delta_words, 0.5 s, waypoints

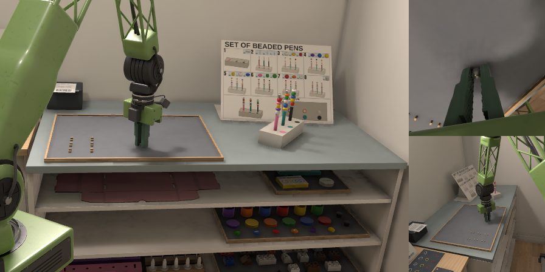R -145 572 1389, 0 100 0, 83 0 -56, 13. Base. Camera 579, 3 35 94, 100 -8 0

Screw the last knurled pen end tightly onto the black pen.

R right 32 up 71 away 17 ccw 8 close 3 B500500500
